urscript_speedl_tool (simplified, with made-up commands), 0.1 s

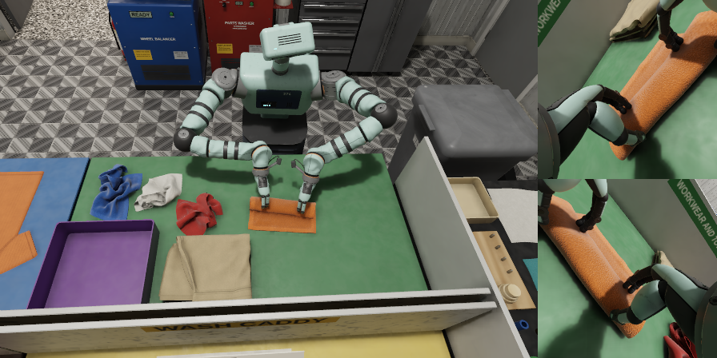R 36 1113 686, 0 100 -5, 11 -5 -99, 42, tips 12 12 104, 18 67 105, 3 67 105. L 185 1113 673, 0 100 5, 21 -5 98, 44, tips 13 -11 104, 18 -68 105, 3 -68 105. Base. Camera 1953, 4 81 58, 100 -5 0

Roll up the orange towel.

right: speedl(in_tool([0.001, -0.009, 0.019, -0.55, -0.09, 0.00]), a=5)
right: rq_move(108)
right: set_thumb([0.000, 0.000, 0.000])
right: set_index([0.000, 0.015, 0.000])
right: set_middle([0.000, 0.011, 0.000])
left: speedl(in_tool([0.003, 0.007, 0.023, 0.65, -0.09, 0.00]), a=5)
left: rq_move(98)
left: set_thumb([0.000, 0.000, 0.000])
left: set_index([0.000, 0.000, 0.000])
left: set_middle([0.000, 0.000, 0.000])
set_base([0.000, 0.000, 0.00])
